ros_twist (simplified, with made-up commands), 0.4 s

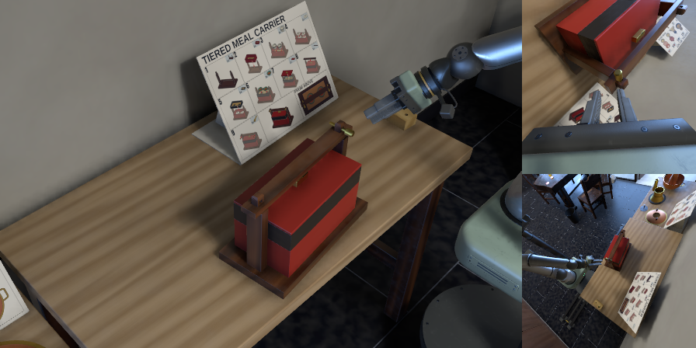R 363 287 1028, 51 62 -60, 4 68 73, 25. Base. Camera -253 1242 1849, 53 -52 -67, -69 -72 1

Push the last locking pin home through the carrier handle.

twist: {linear: {x: 0.077, y: -0.227, z: 0.007}, angular: {x: 0.54, y: 0.64, z: -0.61}}
gripper: {position: 0.034}
cmd_vel: {linear: {x: 0.000, y: 0.000}, angular: {z: 0.000}}
